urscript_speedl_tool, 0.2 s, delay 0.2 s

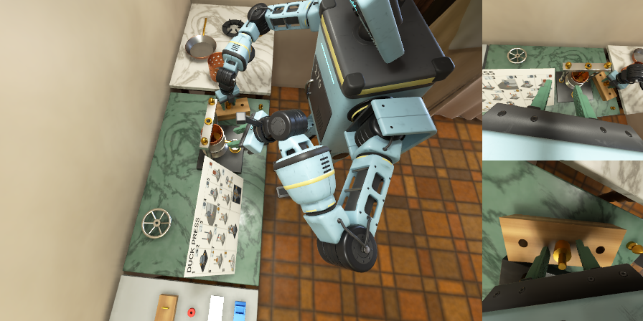R -70 974 711, 0 100 0, 87 0 50, 51. L -21 603 320, -62 75 23, 35 0 94, 42. Base. Camera 1801, 0 93 37, 100 0 0

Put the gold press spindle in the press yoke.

speedl(in_tool([-0.001, 0.000, 0.002, 0.00, 0.00, 0.00]), a=5) # right
rq_move(159) # right
speedl(in_tool([0.000, 0.000, 0.000, 0.00, 0.00, 0.00]), a=5) # left
rq_move(158) # left
set_base([0.000, 0.000, 0.00])
